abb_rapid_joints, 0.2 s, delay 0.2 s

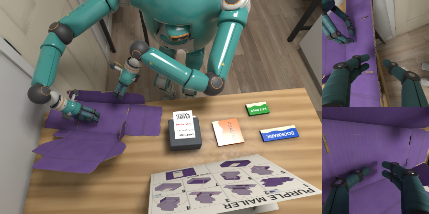R joints 89 61 -52 65 106 -87 -80, 605 -241 26, -9 45 -89, -19 87 46, 27, tips 0 -21 143, 12 23 147, -12 22 146. L joints 92 20 -53 107 45 -91 88, 470 -150 66, 38 -40 -83, -92 -4 -40, 31, tips 0 27 147, 12 -21 147, -12 -22 147. Torso joints 378. Base. Camera 820 199 789, -41 -19 -89, -29 95 -8
T_ROB_R: MoveAbsJ [88.9,61.3,-51.6,65.4,106.0,-87.4,-79.9], vmax, fine, tool0;
T_ROB_R: g_MoveTo 26.8;
T_ROB_R: Set_thumb [0.0,-21.2,143.3];
T_ROB_R: Set_index [11.5,22.9,146.9];
T_ROB_R: Set_middle [-11.5,22.4,146.1];
T_ROB_L: MoveAbsJ [91.8,20.0,-52.6,107.0,45.5,-90.6,88.0], vmax, fine, tool0;
T_ROB_L: g_MoveTo 31.2;
T_ROB_L: Set_thumb [0.0,26.8,146.7];
T_ROB_L: Set_index [11.5,-21.4,146.7];
T_ROB_L: Set_middle [-11.5,-21.5,146.7];
Set_torso [378.2];
Set_base [0.0,0.0,0.0];

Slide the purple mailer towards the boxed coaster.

T_ROB_R: MoveAbsJ [87.8,60.6,-52.0,64.2,105.8,-86.8,-81.0], vmax, fine, tool0;
T_ROB_R: g_MoveTo 55.4;
T_ROB_R: Set_thumb [0.0,-49.2,148.3];
T_ROB_R: Set_index [11.5,23.1,147.0];
T_ROB_R: Set_middle [-11.5,22.8,146.2];
T_ROB_L: MoveAbsJ [90.9,17.2,-51.1,105.2,44.8,-94.4,96.5], vmax, fine, tool0;
T_ROB_L: g_MoveTo 28.1;
T_ROB_L: Set_thumb [0.0,23.8,145.7];
T_ROB_L: Set_index [11.5,-21.7,146.8];
T_ROB_L: Set_middle [-11.5,-21.9,146.8];
Set_base [0.1,0.0,0.0];
